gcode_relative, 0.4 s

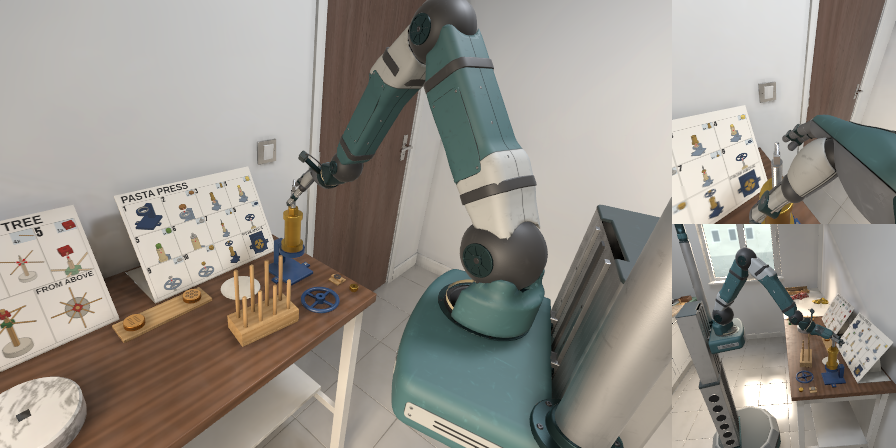R 602 -275 1136, 64 18 -75, 35 -93 8, 93, tips 16 -8 124, 23 102 125, 6 97 126. Base. Camera 78 519 1528, 39 -80 -45, -88 -47 8

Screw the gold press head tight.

G91 G1 X0.5 Y0.2 Z0.3 A-1.7 B2.2 C1.8 S85.3
M100 (thumb) 0.2 11.7 1.2
M100 (index) -0.1 -16.4 1.1
M100 (middle) -0.2 -6.9 -0.2
